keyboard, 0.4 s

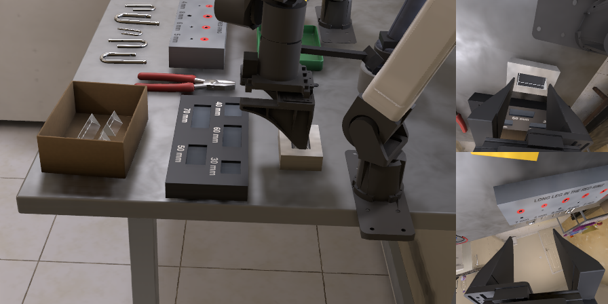R 2 452 1427, -68 69 -24, 17 -16 -97, 75. L 121 523 888, -4 100 -1, -3 -1 -100, 62. Camera 564, 1 54 84, 100 -3 0

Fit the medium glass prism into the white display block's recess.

L> r8 z7
